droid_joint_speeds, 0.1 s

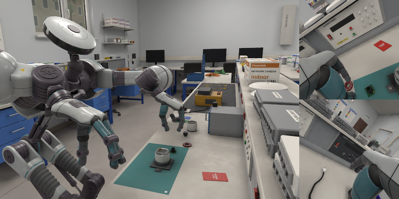R joints 64 114 -28 139 49 -54 77, 586 -484 193, 27 -16 -95, 91 -28 31, 119, tips 21 -14 152, 30 130 154, 6 130 154. L joints 123 37 -82 128 53 -100 94, 656 24 103, 3 -1 -100, -99 -15 -2, 17, tips 22 -32 153, 23 -84 155, 9 -55 93. Torso joints 285. Base. Camera 877 -919 458, -32 92 -22, 94 33 -2

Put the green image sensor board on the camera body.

[-0.01, -0.01, 0.01, -0.01, 0.00, 0.00, -0.01, 0.00, 0.000, 0.000, 0.000, 0.000, 0.000, 0.000, 0.000, 0.000, 0.000, -0.07, -0.06, -0.02, -0.09, 0.06, 0.04, -0.06, 0.85, 0.000, 0.000, 0.000, 0.000, 0.000, 0.000, 0.000, 0.000, 0.000, -0.001, 0.000, 0.000, 0.00]
